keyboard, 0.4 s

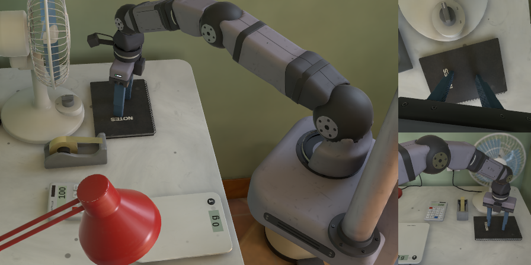R -106 1160 1230, -7 100 2, 21 0 98, 58. Camera 1186, 6 71 70, 100 -8 0

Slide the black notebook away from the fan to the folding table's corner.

> d35 w38 j1 x1
